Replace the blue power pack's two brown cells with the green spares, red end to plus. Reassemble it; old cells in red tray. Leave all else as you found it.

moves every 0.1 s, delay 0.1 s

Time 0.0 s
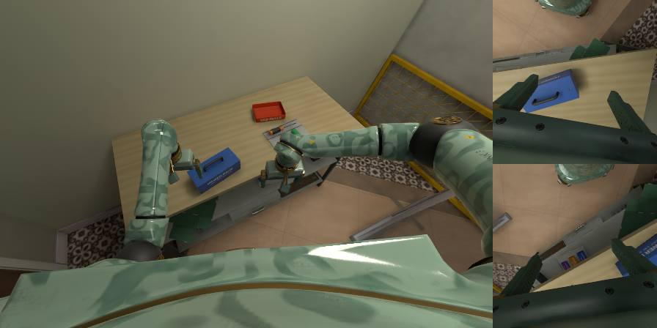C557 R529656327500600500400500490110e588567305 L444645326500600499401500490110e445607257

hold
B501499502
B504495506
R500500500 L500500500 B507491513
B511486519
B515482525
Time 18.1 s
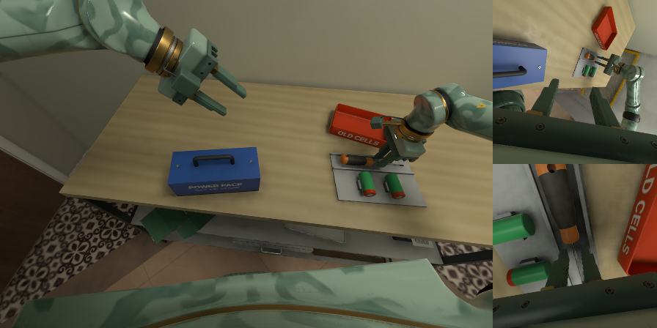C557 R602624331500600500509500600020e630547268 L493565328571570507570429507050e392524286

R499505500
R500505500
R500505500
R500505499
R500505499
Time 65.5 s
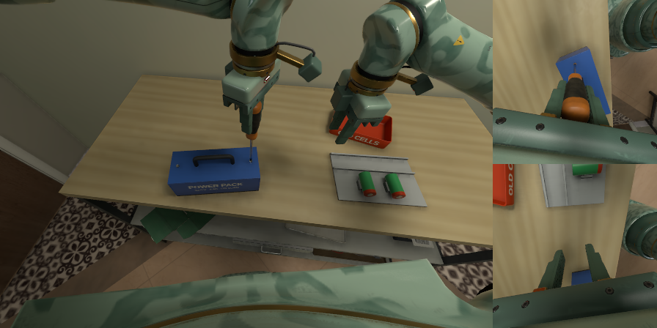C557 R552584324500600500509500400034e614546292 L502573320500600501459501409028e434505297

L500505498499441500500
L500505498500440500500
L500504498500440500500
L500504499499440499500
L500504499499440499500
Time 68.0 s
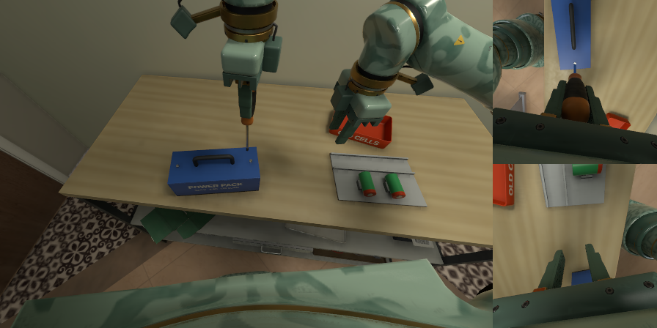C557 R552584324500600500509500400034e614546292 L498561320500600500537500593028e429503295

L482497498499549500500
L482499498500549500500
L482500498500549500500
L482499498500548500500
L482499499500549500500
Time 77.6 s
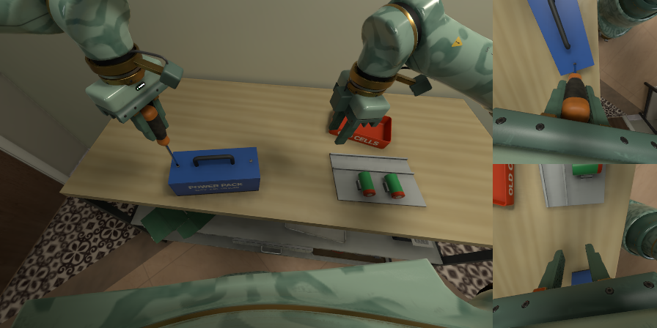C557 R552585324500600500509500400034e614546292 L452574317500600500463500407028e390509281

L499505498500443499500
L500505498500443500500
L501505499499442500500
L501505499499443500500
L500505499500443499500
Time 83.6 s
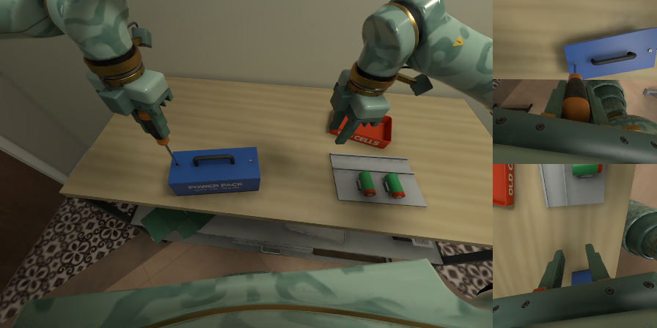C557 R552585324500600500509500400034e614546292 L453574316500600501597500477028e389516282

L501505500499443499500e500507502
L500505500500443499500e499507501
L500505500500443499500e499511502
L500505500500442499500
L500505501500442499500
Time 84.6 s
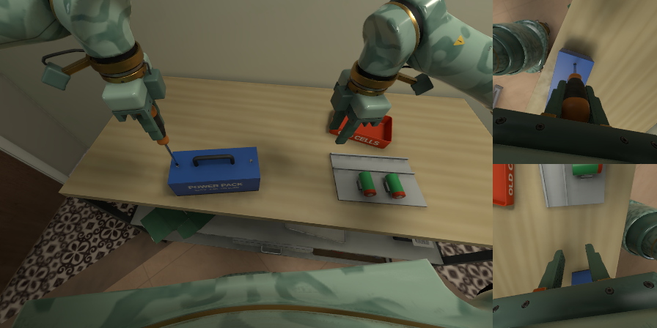C557 R552584324500600500509500400034e614546292 L453573316499600500481500598028e389523283

L500495498500544500500
L500498499500554500500
L500499499500556500500
L500499499500557500500
L500499498500556500500
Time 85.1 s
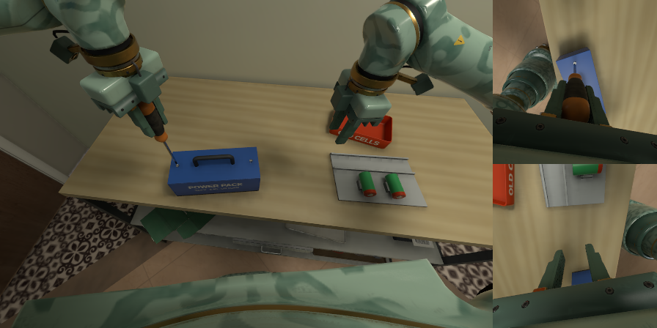C557 R552584324500600500509500400034e614546292 L453571316500600500563500578028e389518282

L499499498500555501500
L499500499500556500500
L499499500500556500500
L499499499500556500500
L499499499500556500500
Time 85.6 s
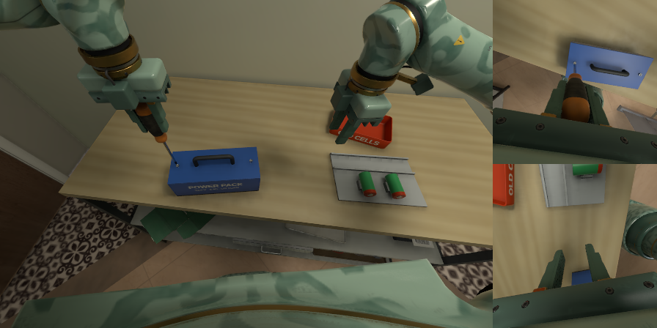C557 R552584324500600500509500400034e614546292 L453571316500600500598500482028e389514281

L499500500500555500500
L499499500500556500500
L499499500500557500500
L500499500500556500500
L500499500500555500500e502491498
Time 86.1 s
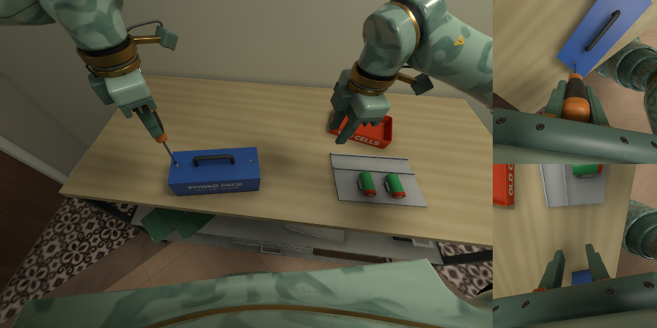C557 R552584324500600500509500400034e614546292 L452571316500600500532500405028e390511280

L500499501500556500500
L500499500500556500500
L500500500500556500500
L500500500500556500500
L500499500500556500500
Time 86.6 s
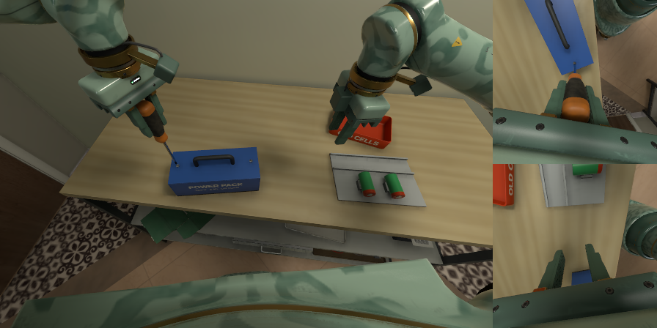C557 R552585324500600500509500400034e614546292 L452572317500600500441500420028e390508280

L500500500500552500500
L500506500500532501500
L500512500500511501500
L501509500500502500500
hold
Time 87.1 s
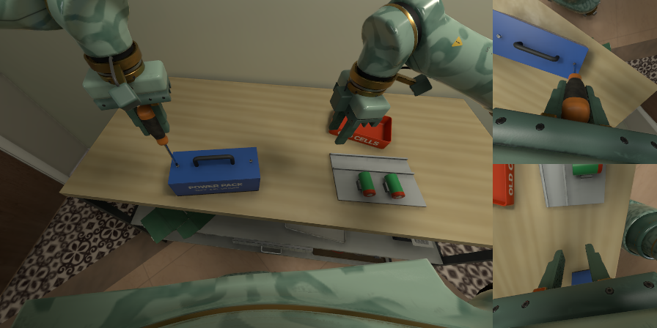C557 R552585324500600500509500400034e614546292 L453574317500600500402500479028e391508280

hold
hold
L499504499500476500500
L499504499500452500500
L499504499500444499500
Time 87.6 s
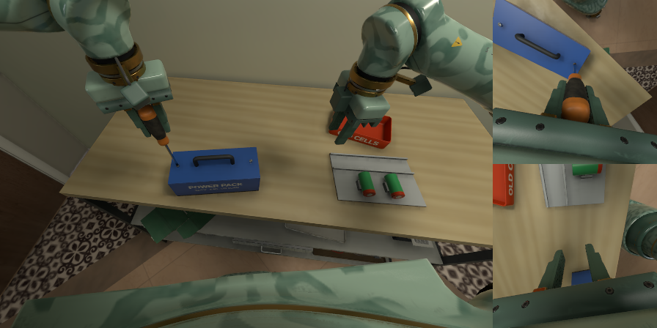C557 R552585324500600500509500400034e614546292 L452574317500600500410500456028e391508280

L499504499500444499500
L499504498500444500500
L499504498500442500500
L499504498500443499500
L499504499500444499500e499506501
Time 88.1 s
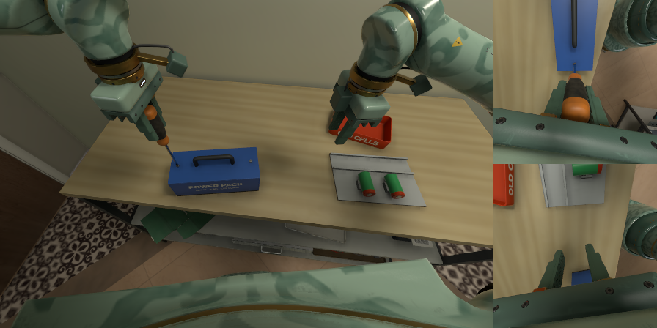C557 R552585324500600500509500400034e614546292 L452574316500600501495500400028e390512281

L500504499499443500500e500505502
L501504499499442500500e500508503
L501505499500443500500e499510503
L500505499500443500500e499509503
L500505499500442499500
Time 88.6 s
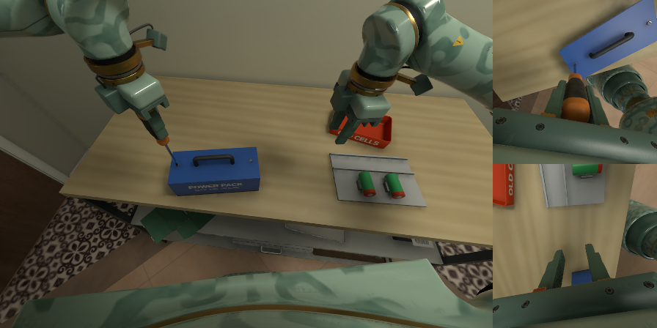C557 R552585324500600500509500400034e614546292 L453574316500600500585501447028e389514281

L500505500500443499500
L501505500499443500500
L501505500499443499500
L500505500500442499500
L500505500500442499500
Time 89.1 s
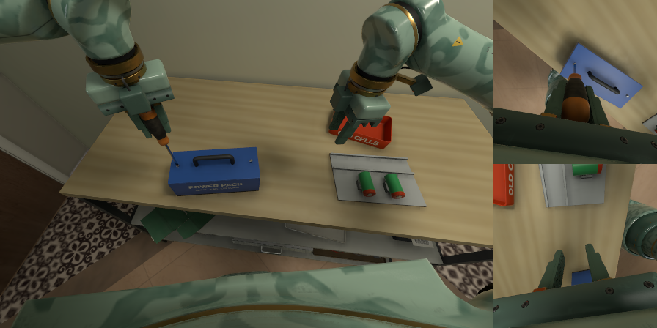C557 R552585324500600500509500400034e614546292 L453574316500600500587500549028e389518283

L500505501500442499500
L500505501500442499500
L500505501500443499500
L500503501500447499500
L500497500500467499500
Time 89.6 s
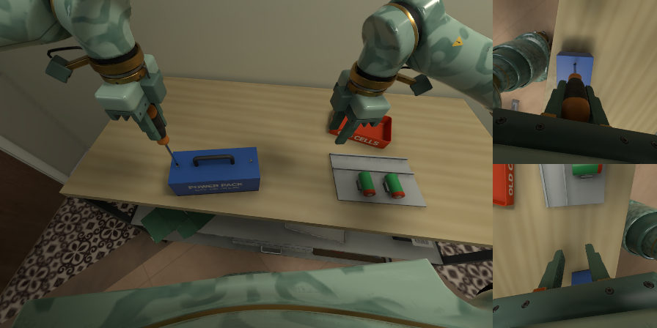C557 R552585324500600500509500400034e614546292 L453574317500600500498500600028e389524284

L500491500500492500500
L500491499500521500500
L500495498500544500500
L500498499500554500500
L500499499500555500500
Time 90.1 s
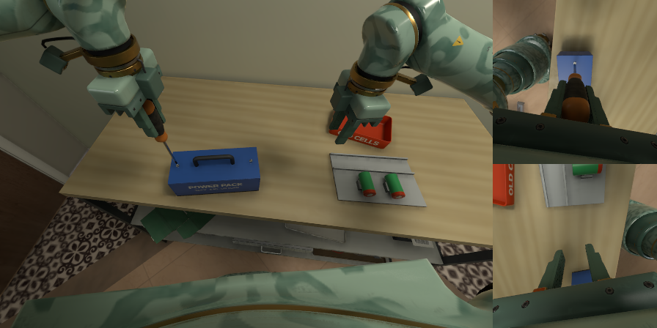C557 R552585324500600500509500400034e614546292 L453571316500600500525500597028e389522283

L500499498500555500500
L500499498500556500500
L499499499500556500500
L499500499500556500500
L499500499500556500500
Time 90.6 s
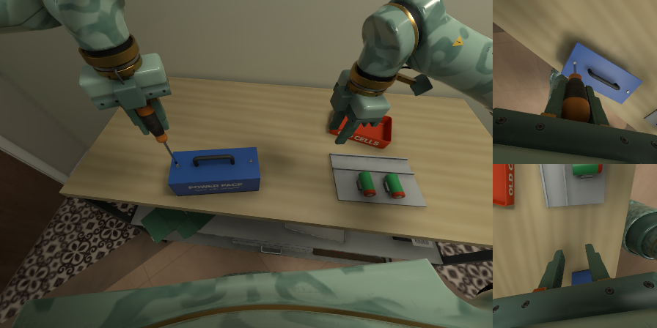C557 R552585324500600500509500400034e614546292 L453571316500600500597500525028e389518282

L499499499500556500500
L499498500501556500500
L499499500500556500500
L499499500500556500500e503489498
L500500500500556500500
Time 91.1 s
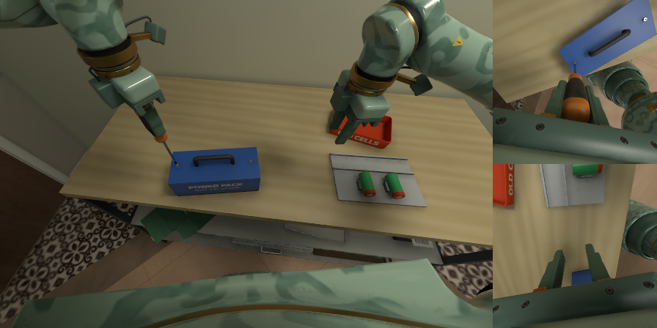C557 R552585324500600500509500400034e614546292 L452571316500600500568500427028e389514281

L500499500500556500500
L499499500500556500500
L499499501500556500500
L500500500500556500500
L500499500500556500500
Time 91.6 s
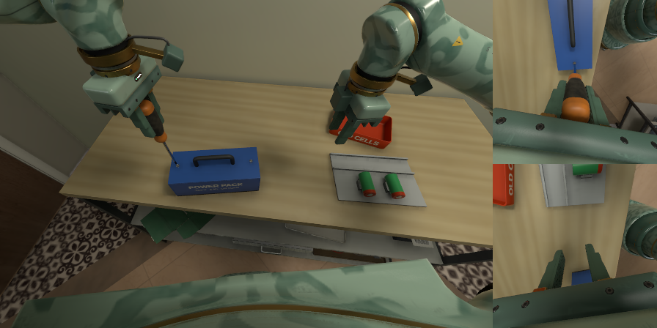C557 R552585324500600500509500400034e614546292 L452572316500600500459500409028e390509280

L500499500500556500500
L501499500500556500500
L501500500500552500500
L500506500500533500500
L500512500
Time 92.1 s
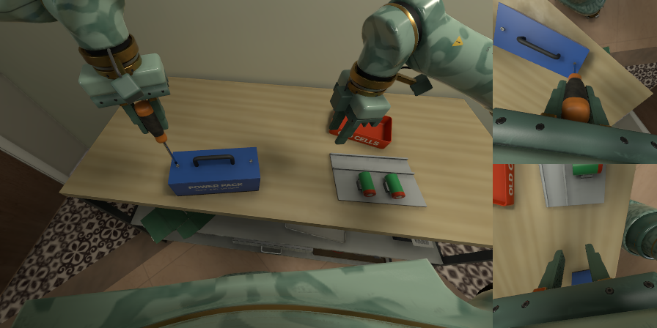C557 R552585324500600500509500400034e614546292 L453572317500600500403500475028e391507280

L500509500
L500504499500500500500
hold
hold
L499504499500476500500
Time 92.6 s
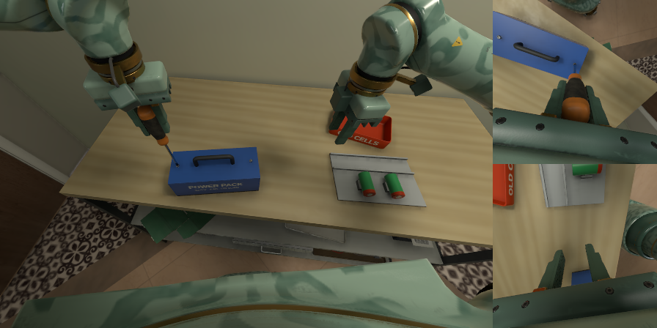C557 R552585324500600500509500400034e614546292 L453574317500600500402500479028e391508280

L499504499500452500500
L499504499500444500500
L499504499500443500500
L499504499500444500500
L499504499500444500500
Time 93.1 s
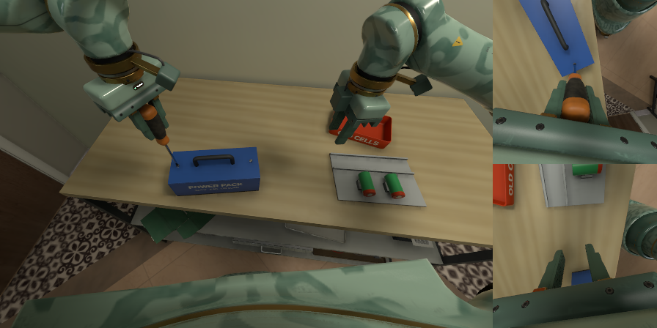C557 R552585324500600500509500400034e614546292 L452574317500600500464500407028e390511281

L499505498500443500500
L499505498500442500500e498507501
L500505498500442500500e500506502
L500505499499442500500e499507502
L500505499499443500500
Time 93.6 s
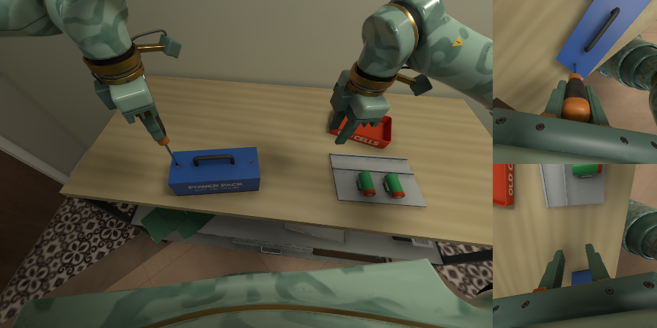C557 R552585324500600500509500400034e614546292 L453574316500600501556501417028e389514281

L500505499499443500500
L500505499500443500500
L501505499500443500500
L501505500499443499500
L500505500499442499500
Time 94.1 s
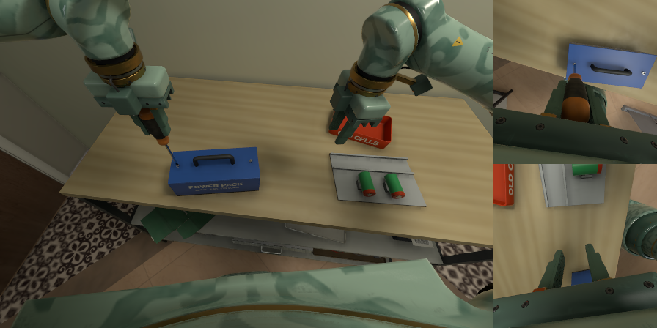C557 R552585324500600500509500400034e614546292 L453574316499600501600500509028e389517282

L500505500500442499500
L500505500500443499500
L500505500500443499500
L500505501499443499500
L500505501499443499500
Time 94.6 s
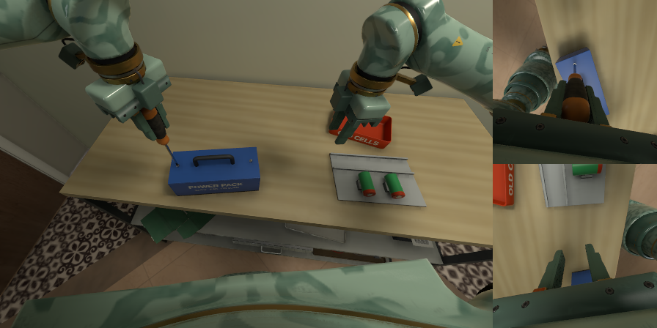C557 R552585324500600500509500400034e614546292 L453574317500600500529500596028e389524284

L500505500500448500500
L500505500500467500500
hold
hold
hold
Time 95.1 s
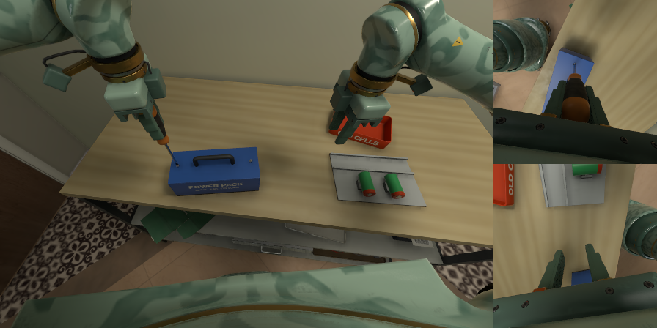C557 R552585324500600500509500400034e614546292 L453574317499600500480500598028e389526284

L500498499
L500492499500503499500
L500491499500523500500
L500495499500545500500
L501498498500554500500
L500499499500555500500
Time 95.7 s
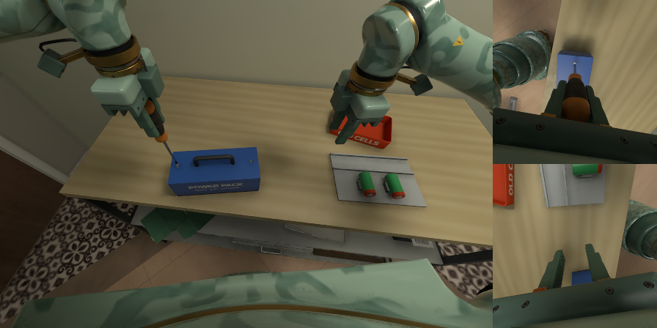C557 R552585324500600500509500400034e614546292 L453572317500600500515500599028e389523284

L499499499500556500500
L499499499500556500500
L500499498500555500500
L500499499500556500500
L499500499500557500500
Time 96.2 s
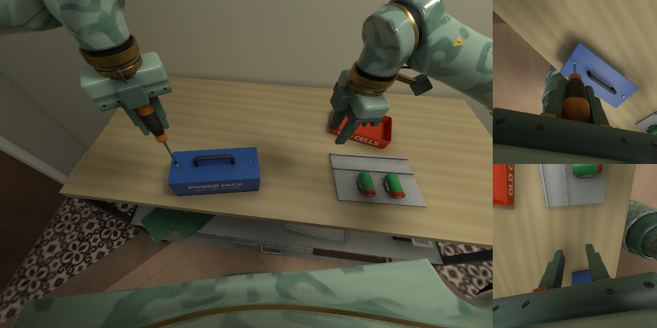C557 R552585324500600500509500400034e614546292 L453571316500600500597500525028e389517282

L499499499501556500500
L499499499500556500500
L499499500500556500500
L499499500500556500500
L499499500500556500500
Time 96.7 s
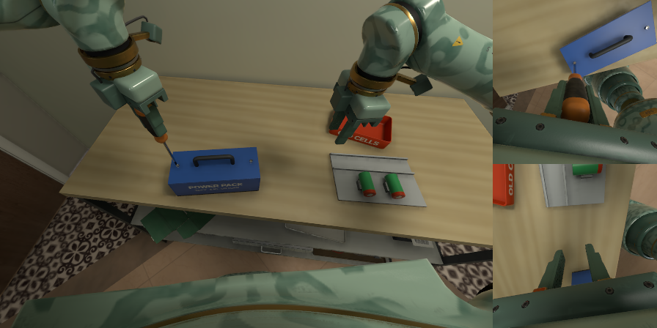C557 R552585324500600500509500400034e614546292 L453571316500600500576500435028e389514281

L500499500500557500500
L500499500500557500500
L500500500500556500500
L499500500500556500500
L500499501500556500500
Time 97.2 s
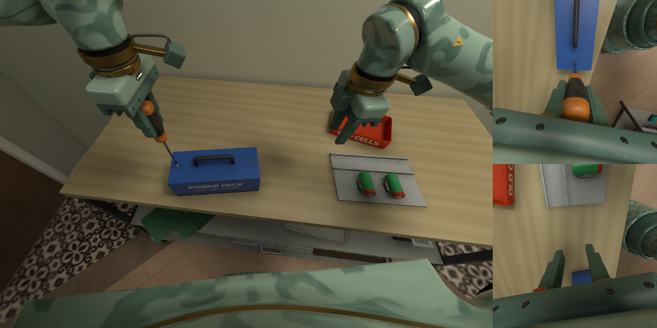C557 R552585324500600500509500400034e614546292 L452572316500600500468500405028e390510280

L500499501500555500500
L501499500500556500500
L501500500500553500500e503492499
L500506500500533501500
L500511500
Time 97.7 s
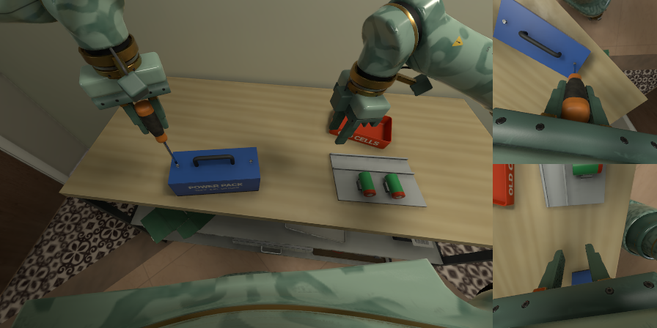C557 R552585324500600500509500400034e614546292 L453572317500600500405500469028e391508280

L500509499500501500500
hold
L499505499500500500500
hold
L500505500500499500500
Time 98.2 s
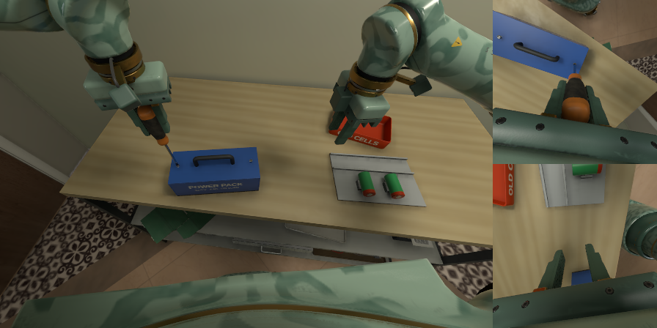C557 R552585324500600500509500400034e614546292 L452574317500600500402500479028e391509280

L500505500500494500500
L499504500500488500500
L499504500500485500500
L499504499500484500500
L499504499500482500500
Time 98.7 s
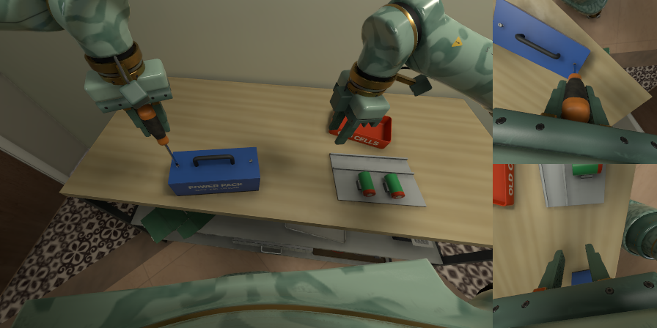C557 R552585324500600500509500400034e614546292 L453574317500600500408500460028e391509280

L499504499500480500500
L499504499500472500500
L499504499500463500500
L499504499500453500500
L499504499500444500500
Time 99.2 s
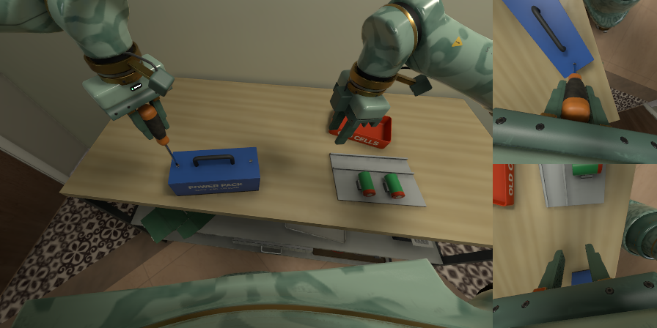C557 R552585324500600500509500400034e614546292 L452574317500600500448500415028e390511281

L499504499500440500500
L499504498500440500500
L500504498500440500500
L500504498500441500500
L500504499500440499500
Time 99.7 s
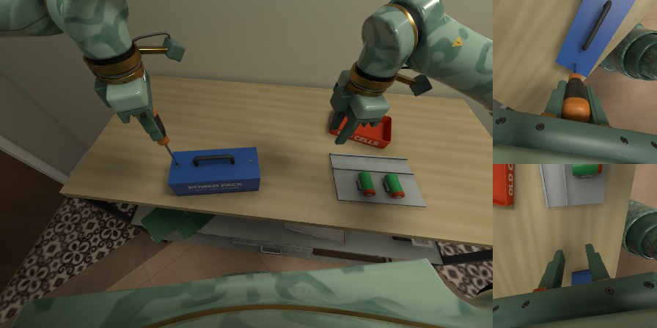C557 R552585324500600500509500400034e614546292 L453574316500600500544501410028e389514281

L500505499499439499500
L500505499499440500500
L501505499499441500500
L501505500500441500500
L500505500500443499500
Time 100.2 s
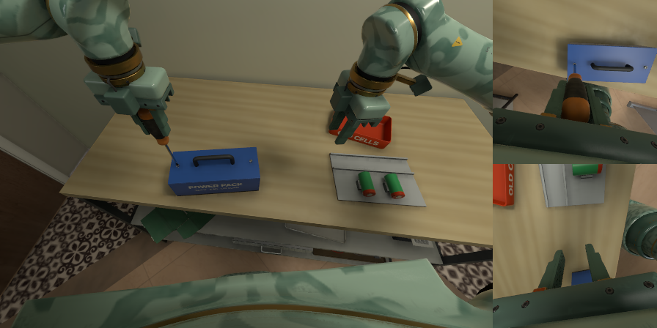C557 R552585324500600500509500400034e614546292 L453574316499600501600501500028e389518282

L500505500500456499500
L500505500499471499500e500505501
L500505500499478500500
L500505499500479500500
L500505499500480500500
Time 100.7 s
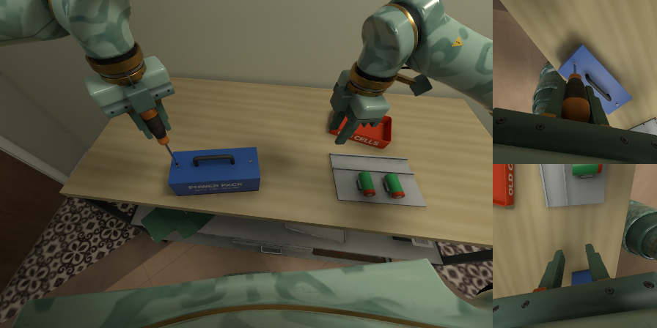C557 R552585324500600500509500400034e614546292 L453574316500600500579500562028e389521283

L500505500499477499500
L500505500499463499500
L500505500500448499500
L500505500500442499500
L499505501500444499500
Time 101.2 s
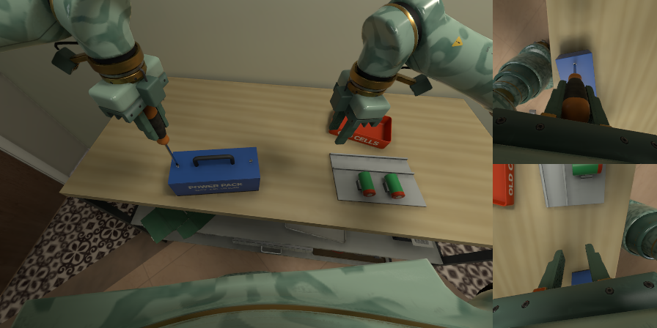C557 R552585324500600500509500400034e614546292 L453574317499600501510499600028e389525284

L500505501499465499500
L500505500
L500505499500497500500
hold
hold
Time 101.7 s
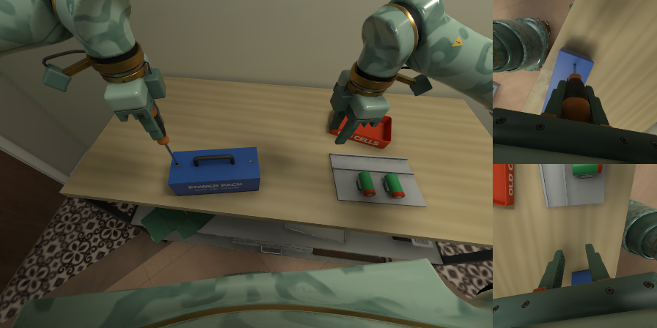C557 R552585324500600500509500400034e614546292 L453574317499600500479499598028e389527284

L500497500
L500491500500503499500
L500491499500523500500
L500496498500545500500
L500498498500554500500
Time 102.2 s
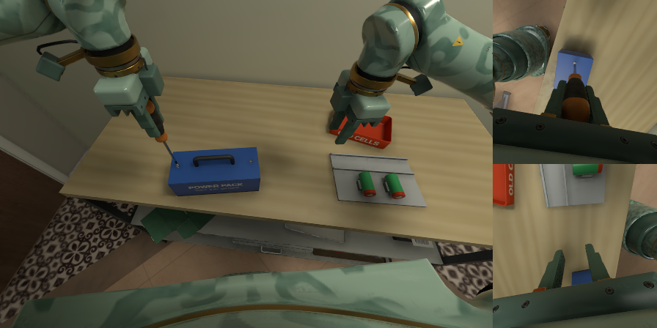C557 R552585324500600500509500400034e614546292 L453571317500600500504500600028e389525284

L500499499500556500500
L500499499500555500500
L500499498500555500500
L499499498500556500500
L499500499500556500500
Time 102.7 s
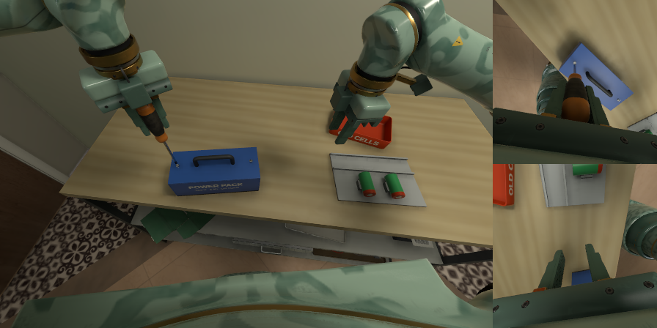C557 R552585324500600500509500400034e614546292 L453571316500600500589500545028e389520283

L499500500500556500500
L499499500501556500500
L499499499501556500500
L499499499500556500500
L499499500500555500500
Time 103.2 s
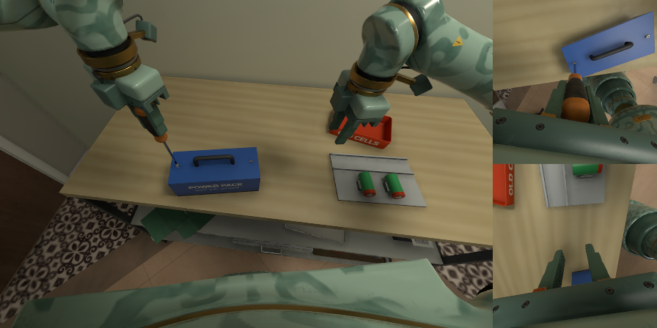C557 R552585324500600500509500400034e614546292 L453571316500600500582500443028e389515281

L499499500500556500500
L499499500500556501500
L500499500500556501500
L500499501500556500500
L500499501500556500500
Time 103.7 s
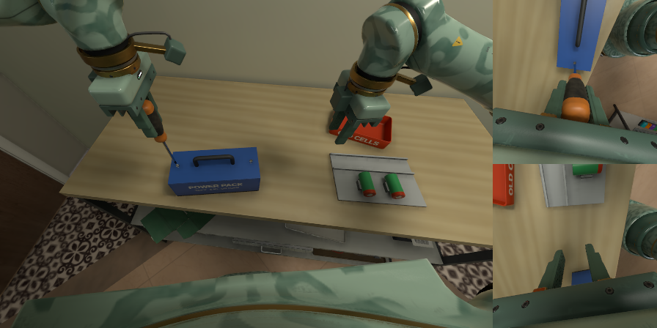C557 R552585324500600500509500400034e614546292 L452571316500600500479500402028e389511280

L500499500500556500500
L501499500500555500500
L501500500500555500500
L500501500500552500500
L500506500500532501500
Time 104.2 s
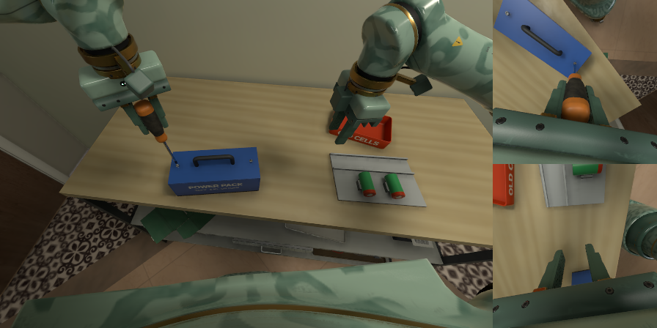C557 R552585324500600500509500400034e614546292 L453571317500600500408501461028e390509280

L500512499500511501500
L500509499
hold
hold
L499505500499494500500
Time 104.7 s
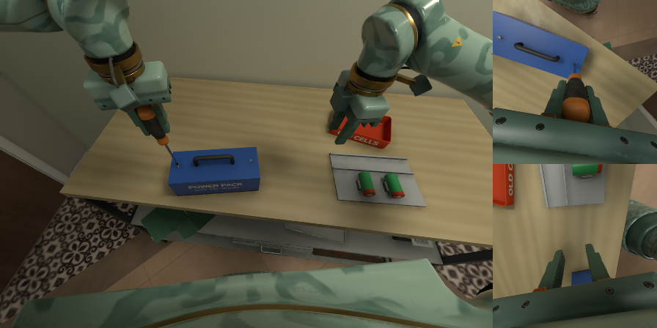C557 R552585324500600500509500400034e614546292 L453574317500600501402500479028e390510281

L499505500499488500500
L499504499500485500500
L499504499500483500500
L499505499500482500500
L499505499499480500500
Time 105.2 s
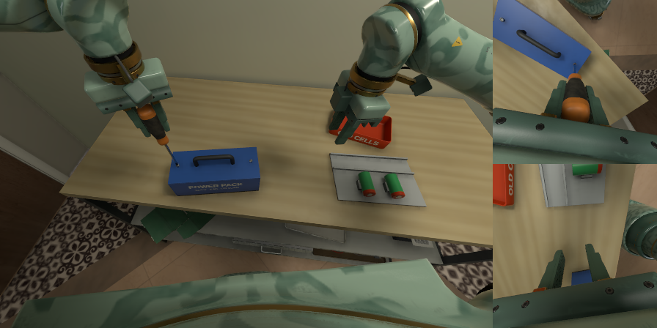C557 R552585324500600500509500400034e614546292 L452574317500600500411500454028e390510281

L499504499499472500500
L499505499500463500500e499502500
L499505499500453500500
L499505498500444500500
L499505498500441500500
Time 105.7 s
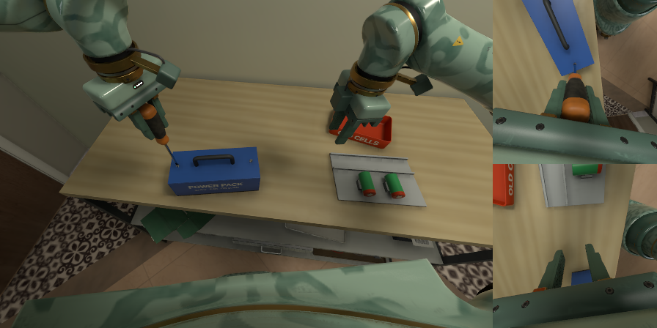C557 R552585324500600500509500400034e614546292 L452574317500600500468500405028e390511281

L500505499500440499500
L500505499499439499500
L500504499499440499500
L500504499500440500500
L501504499500441500500
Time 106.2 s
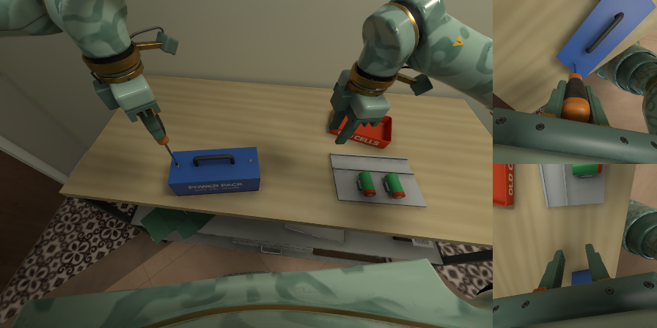C557 R552585324500600500509500400034e614546292 L452574316500600500563500422028e389515281

L501504499500440500500
L501504499500440499500
L501504500500440499500
L500504500500440499500
L500504500500441499500
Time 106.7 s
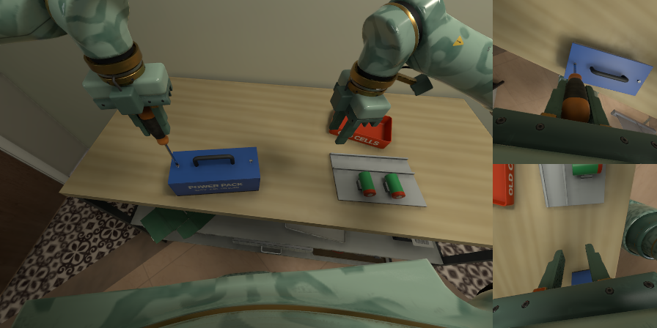C557 R552584324500600500509500400034e614546292 L453574316500600500597500523028e389519282

L501504501500440499500
L501504501499440500500
L500504501499440499500
L500504500500440499500
L499504500500444500500
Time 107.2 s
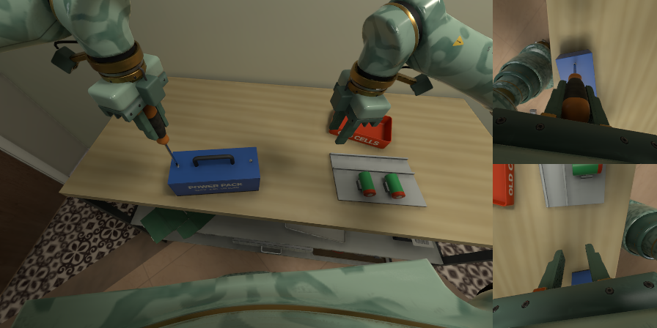C557 R552585324500600500509500400034e614546292 L453574317500600500521500598028e389525284

L500504500500465500500
hold
hold
L500504500500499499500
hold
